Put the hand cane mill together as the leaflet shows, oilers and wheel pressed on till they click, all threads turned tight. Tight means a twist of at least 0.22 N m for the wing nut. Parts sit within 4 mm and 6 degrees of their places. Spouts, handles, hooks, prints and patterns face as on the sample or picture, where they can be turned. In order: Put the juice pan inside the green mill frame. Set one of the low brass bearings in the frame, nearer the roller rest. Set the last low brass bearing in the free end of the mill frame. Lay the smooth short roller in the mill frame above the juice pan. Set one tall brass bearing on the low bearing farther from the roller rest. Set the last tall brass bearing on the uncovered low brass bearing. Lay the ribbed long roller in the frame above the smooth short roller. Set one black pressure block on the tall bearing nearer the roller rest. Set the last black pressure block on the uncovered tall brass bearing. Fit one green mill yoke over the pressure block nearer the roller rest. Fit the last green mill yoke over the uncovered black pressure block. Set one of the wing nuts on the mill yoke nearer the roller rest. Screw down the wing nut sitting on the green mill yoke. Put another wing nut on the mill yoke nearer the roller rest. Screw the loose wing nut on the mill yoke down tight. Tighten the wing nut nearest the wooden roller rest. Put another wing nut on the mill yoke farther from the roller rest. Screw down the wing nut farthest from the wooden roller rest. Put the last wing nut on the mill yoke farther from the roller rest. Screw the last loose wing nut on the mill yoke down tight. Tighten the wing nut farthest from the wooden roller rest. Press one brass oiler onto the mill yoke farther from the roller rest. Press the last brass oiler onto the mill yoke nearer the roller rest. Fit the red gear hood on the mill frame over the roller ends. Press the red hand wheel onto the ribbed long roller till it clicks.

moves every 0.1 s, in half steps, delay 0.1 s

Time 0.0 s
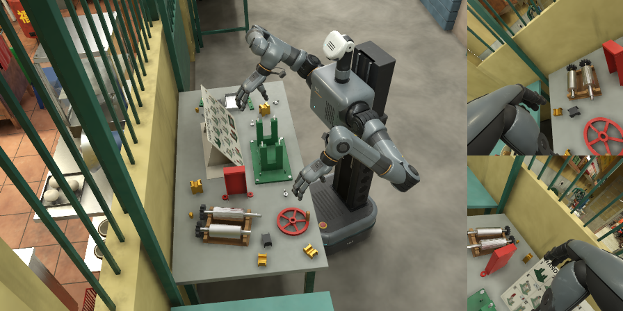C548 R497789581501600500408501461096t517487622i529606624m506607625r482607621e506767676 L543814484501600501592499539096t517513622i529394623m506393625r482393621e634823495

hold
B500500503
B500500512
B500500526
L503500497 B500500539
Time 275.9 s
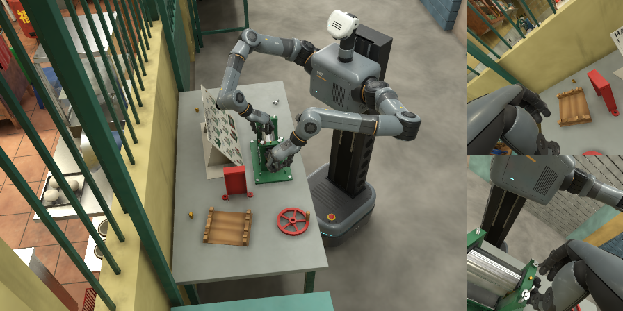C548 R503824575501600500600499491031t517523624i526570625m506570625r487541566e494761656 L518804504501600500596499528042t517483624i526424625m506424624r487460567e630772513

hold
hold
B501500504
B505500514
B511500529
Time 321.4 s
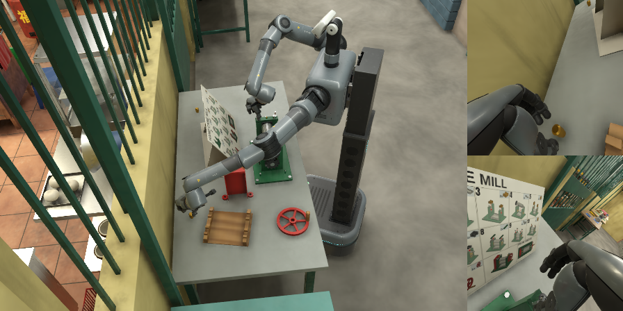C548 R495840621501600500462500593049t510510623i526575624m506576625r487540567e532756673 L417879511500600500571500429034t517479623i526428625m506428625r487460566e506794522

R485500525498516501500t509505500
R489500514t509510501
R489500509501502502500t509515501
Rt509518500
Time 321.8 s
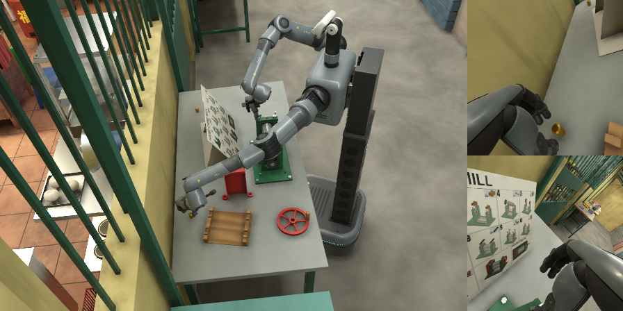C548 R494840623501600499468501595055t513504623i526575624m506576625r487540567e531757674 L418879511500600500571500429034t517479623i526428625m506428625r487460566e506794522

Rt509520500
Rt509521499
Rt509523499
Rt509523498
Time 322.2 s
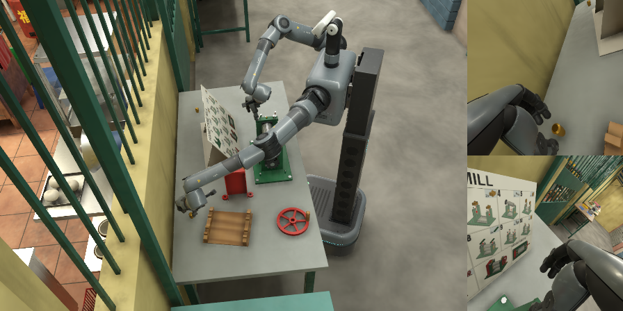C548 R495840623501600500468501595050t516509624i526575624m506576625r487540567e531757674 L417879511500600500571500429034t517479623i526428625m506428625r487460566e506794522

Rt508524497
Rt506524497
Rt504523496
Rt503522496
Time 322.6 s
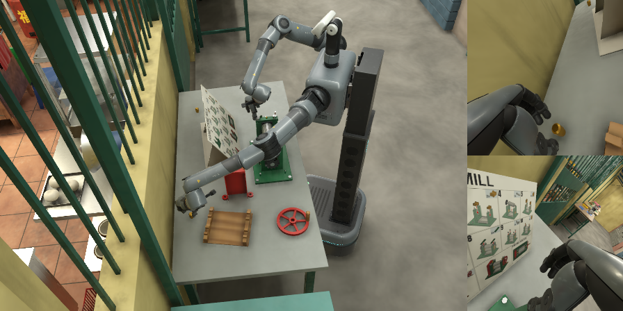C548 R494840623501600500468501595044t521516624i526575624m506576625r487540567e531757674 L417879511500600500571500429034t517479623i526428625m506428625r487460566e506794522

Rt502521496
R496498508t496501500i500497500m500496500
R500488503t495495501i500498500m500497499
R502478496t495489503i500500501m500499500
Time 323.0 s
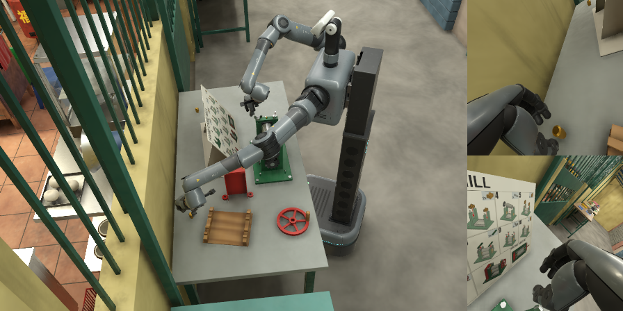C548 R493839625501600500469500595028t520529622i526574624m506574624r487540567e532756675 L417879512500600500571500429034t517479623i526428625m506428625r487460566e505794523

R503468495500504500500i500499500m500499500 L502500496
R503464495500510500500t498495501i500498500
R506472495500518500500
R511484491500528500500m500499500
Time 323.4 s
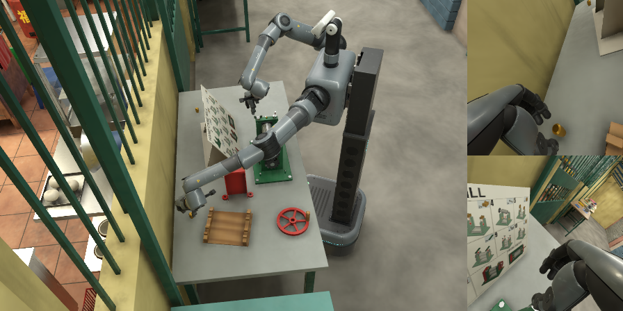C548 R493833623500600500474500597034t517522624i526573625m506573624r487540567e533754675 L417879511500600500571500429034t517479623i526428625m506428625r487460566e506795523

R514494489500534500500t500499500e491520486 L500500503
R515498487500536500500e486530489
R515500487500536500500e482536491
R515502487500536500500e484536490
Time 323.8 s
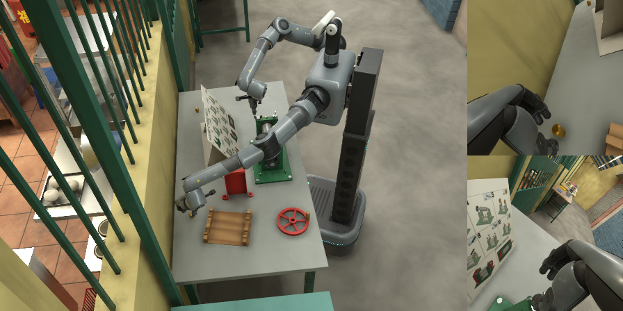C548 R497831620500600500502500600034t517522624i526572625m506572624r487540567e530760671 L417879511500600500571500429034t517479623i526428625m506428625r487460566e506794522

R515504487500536500500e486536493
R515506487500534500500e488536495
R512516490500526500500e491530495
R508526494500518500500
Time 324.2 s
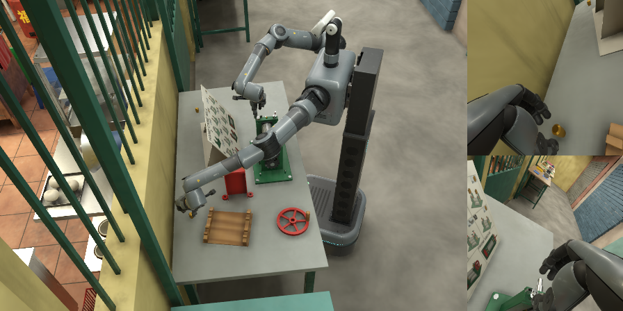C548 R500832618500600500525500597034t517522624i526572625m506572624r487540567e528766670 L417879512500600500571500429034t517479623i526428625m506428625r487460566e506794522

R503534497
R503538500
R501530502500500500500
R500520500500502500500t500504500i500497500m500497500
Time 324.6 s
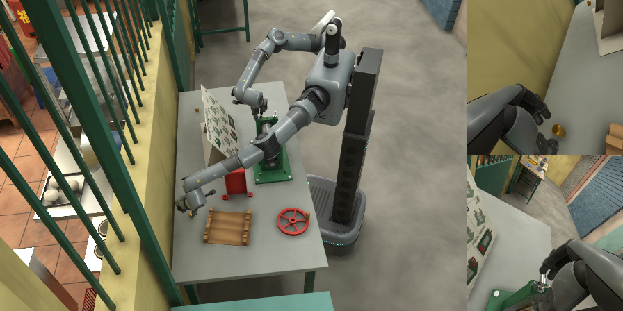C548 R500840617500600500530500595034t517522624i526572625m506572624r487540567e526771669 L417879512500600500571500429034t517479623i526428625m506428625r487460566e506794522

R500508500500504500500t500510500i499491500m500491500
R500502500500506500500t500507499i500497500m500497500
Rt500499500
Rt500502500i500496500m500497500
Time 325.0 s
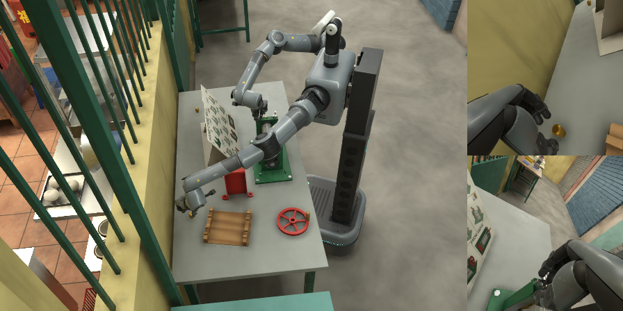C548 R500841617500600500534500594023t517528623i525567625m506567624r487540567e526772668 L417879512500600500571500429034t517479623i526428625m506428625r487460566e506794522

Ri500495500
Rt500504500m500495500
Rt501513497i499494498m500494498r500500499
R501498502500512500500t503529489i499486495m500487494r500500497
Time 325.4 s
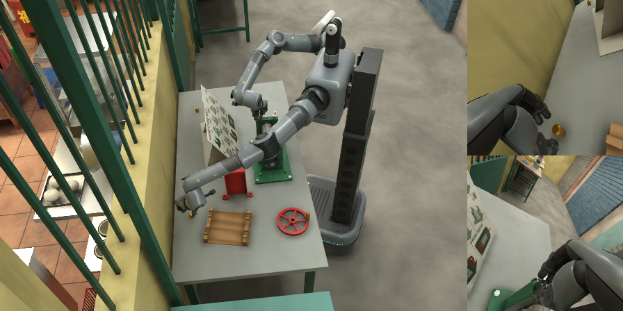C548 R500841617500600500533500594013t517532623i525561624m506562624r487540566e526772668 L417879512500600500571500429034t517479623i526428625m506428625r487460566e506794522

R500498503500536500500t505534484i499483494m500485493
R501498504500554500500t504526489i499490497m500488495r500500497e497510503
R503498503500560500500t504518494i500495499m500492497r500500497e500502503
R503498503500562500500t505511497i500500499m500495498r500500497e502494506
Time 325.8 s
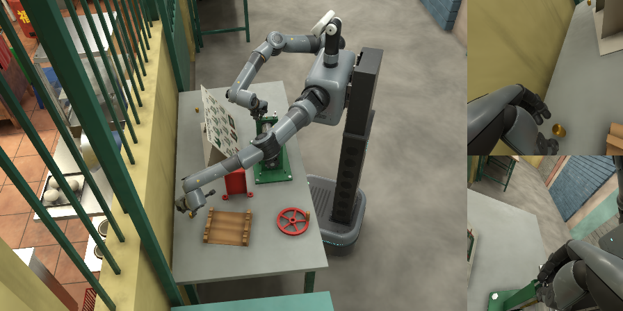C548 R500841617500600501563499578009t514534623i524557623m506562624r487540562e526774669 L417879512500600500571500429034t517479623i526428625m506428625r487460566e506794522

R503498503499562498500t505508497i500502500m500496498r500500497e502488509
R501498502498560501500t506506499i500503501m500497499r500500497
R503498500498560501500t505504499i500504501e496500524
R502498499499562498500t504505499i500499500m500494498r500501498
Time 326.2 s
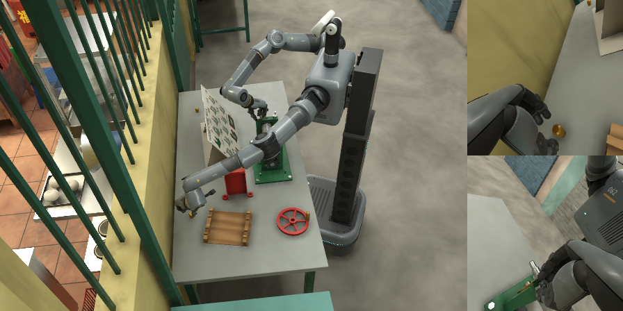C548 R500841618500600500591500542014t515532623i525560624m506565625r487540559e526773672 L417879512500600500571500429034t517479623i526428625m506428625r487460566e506794523

R502500499500562500500t504507498
R500500500500554500500t504509497i500497499m500492497r500501499
R499500498498538501500t505510497i500498499r500501499
R499500498498526501500t506511497i500498499m500491497r500501499
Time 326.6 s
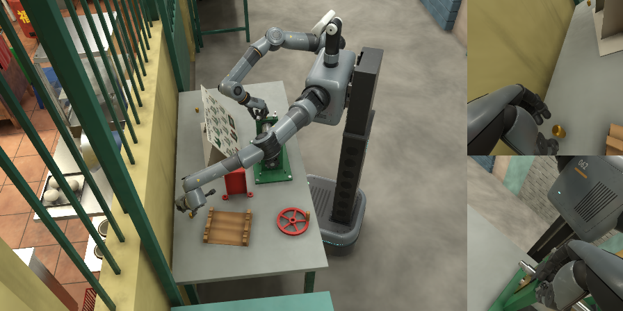C548 R500841618500600500600500506012t515533623i525558623m506565625r487542557e525774679 L417879512500600500571500429034t517479623i526428625m506428625r487460566e506794523

R499498498500522500500t506514496i500496499m500488495r500501499
R499498498500522500500t507516495m500487495
R499500498498522501500
R499500498498522501500t507514495i500498499m500489495
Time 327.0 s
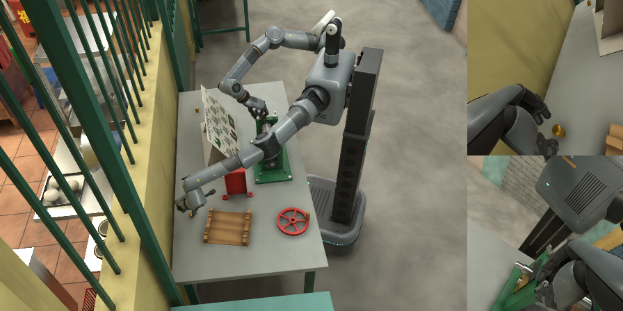C548 R500841618500600500600500490011t515534623i524556623m506565625r486543556e525774683 L417879512500600500571500429034t517479623i526428625m506428625r487460566e506794522

R499498498500520500500t506513496i500499499m500490496
R497498497500520500500t507511497
R496498498498522501500t507513496i500499500
R497498500498522501500i500498500m500489496
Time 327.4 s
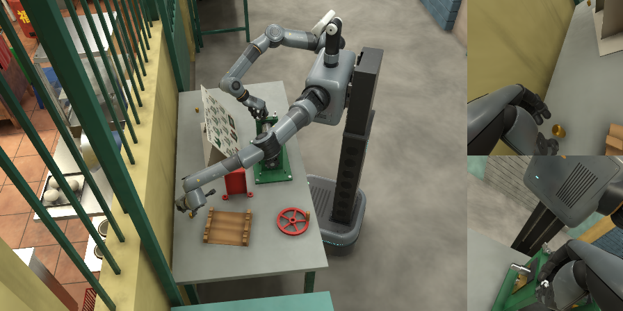C548 R501841618501600500597499476011t515534623i524557623m506566625r486543556e526774687 L417879512500600500571500429034t517479623i526428625m506428625r487460566e506794522

R497500500498522501500
R496500498500522500500
R496498498500520500500
R496500498500516503500t507511497i500499500m500490496
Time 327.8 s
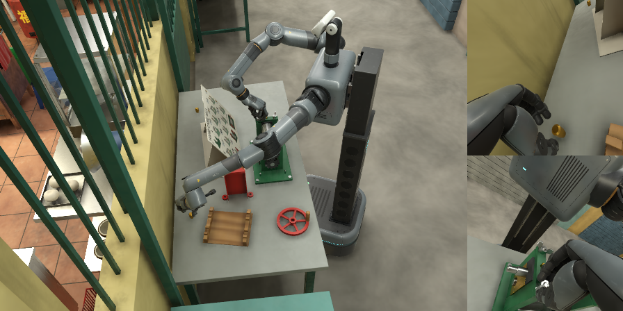C548 R501841618501600500593499463011t515534623i524557623m506566625r486543556e526774690 L417879512500600500571500429034t517479623i526428625m506428625r487460566e506794522

R496500498500516503500t507510497
R496498498498516501500t507509497i500500499
R494500499500516500500
R494500499501516502500t508509498
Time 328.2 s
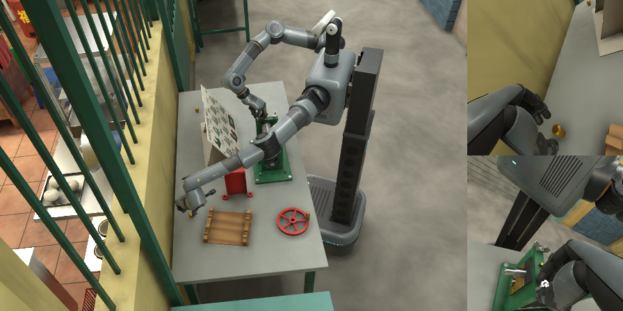C548 R501841618501600500589499455012t515533623i524557623m506566625r486543556e527774692 L417879512500600500571500429034t517479623i526428625m506428625r487460566e506794522

R494498499500516503500t508513496i500498500m500487495
R494498499498516501500t509519493i499494499m500483493
R494500499498518501500t508520493
R498500501500500500500t509518493i500496498m500486494
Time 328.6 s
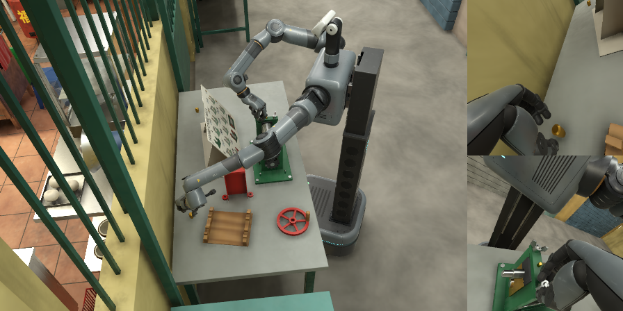C548 R501841618501600500584499446011t515534623i524556623m506566625r486543556e527773695 L417879512500600500571500429034t517479623i526428625m506428625r487460566e506794522

R497500500i500497499
hold
hold
hold
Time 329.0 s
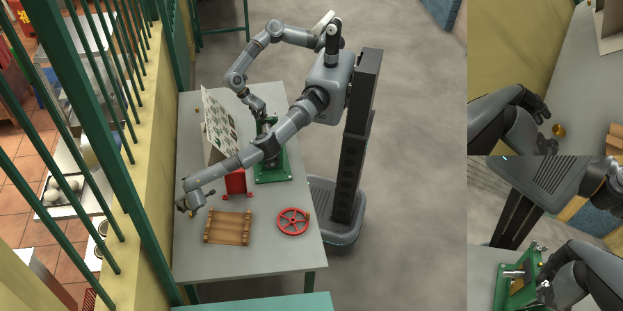C548 R501841618502600500586499448010t515534622i524555623m506566625r486543556e527773695 L417879512500600500571500429034t517479623i526428625m506428625r487460566e506794522

R499500498500496500500t509517494i500498499
R497500500500464500500t505508498i500499500m500493498
R497500500500436500500t499500500i500501500m500501500
R500500500500452500500t499498500
